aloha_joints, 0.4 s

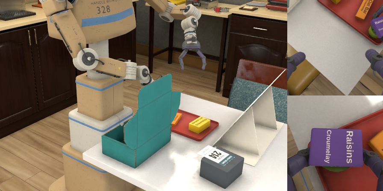R joints 25 -1 -65 64 -21 -36 117, 347 92 38, 28 52 -81, 88 -48 0, 52, tips 0 -33 146, 0 36 146. L joints 14 49 -16 110 -68 -22 148, 390 276 191, 39 -44 -81, -75 -67 0, 93, tips 0 55 146, 0 -54 147. Torso joints 627. Base. Camera 1182 -1262 816, -53 74 -42, 81 59 2
[0.236, 0.863, -0.276, 1.922, -1.194, -0.386, 2.592, 0.73, 0.000, 0.055, 0.146, 0.000, -0.054, 0.147, 0.442, -0.020, -1.135, 1.114, -0.368, -0.628, 2.046, 0.42, 0.000, -0.033, 0.146, 0.000, 0.036, 0.146, 0.627, 0.000, 0.000, 0.000]

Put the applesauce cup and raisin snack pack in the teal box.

[0.236, 0.863, -0.276, 1.922, -1.194, -0.386, 2.592, 0.73, 0.000, 0.054, 0.146, 0.000, -0.054, 0.146, 0.442, -0.020, -1.134, 1.114, -0.368, -0.627, 2.046, 0.27, 0.000, -0.022, 0.143, 0.000, 0.014, 0.142, 0.627, 0.000, 0.000, 0.000]
